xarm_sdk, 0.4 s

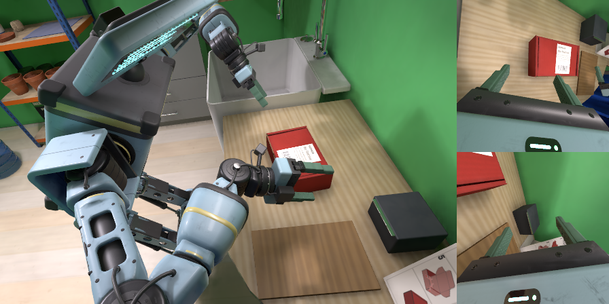R 569 -255 955, 94 7 -34, 34 2 94, 90. L 487 98 978, 50 -30 -81, -9 -95 30, 90. Base. Camera 415 -632 1460, -7 72 -69, 99 -3 -14
right.set_servo_cartesian([569.5, -255.4, 954.7, 109.8, -0.4, 94.4])
right.set_gripper_position(695)
left.set_servo_cartesian([486.7, 97.9, 978.5, 159.6, -29.8, 5.2])
left.set_gripper_position(698)
base.move(0.0, 0.0, 0.0)

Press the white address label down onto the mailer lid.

finish()
